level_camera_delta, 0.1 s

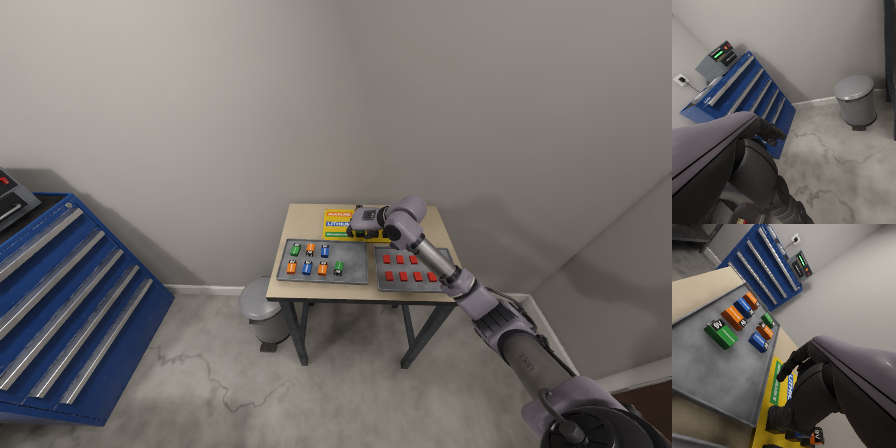R 78 581 534, -3 93 37, -97 -12 23, 19, tips 15 23 124, 23 70 126, 5 43 74, -11 40 66, -27 38 59. L -394 663 -90, 0 100 0, 66 0 -75, 96, tips 15 12 123, 26 -105 124, 5 -106 125, -16 -106 122, -40 -102 103. Base. Head -41 45. Camera 655, 0 70 71, 100 0 0

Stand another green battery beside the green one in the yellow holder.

R470507456502504499501t499500500i500501500m500501499r500500500l500500500 L500500500 B500500500
